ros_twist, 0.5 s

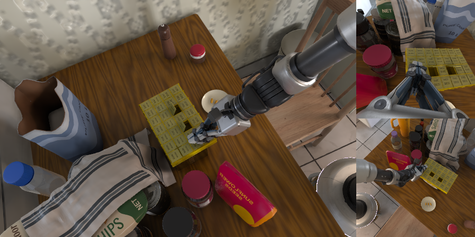R 250 640 191, 2 71 -70, 100 -3 0, 0. Camera -11 664 858, 45 2 -89, -24 -96 -14

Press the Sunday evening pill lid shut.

twist: {linear: {x: -0.001, y: -0.003, z: -0.016}, angular: {x: 0.00, y: 0.00, z: 0.00}}
gripper: {position: 0.000}
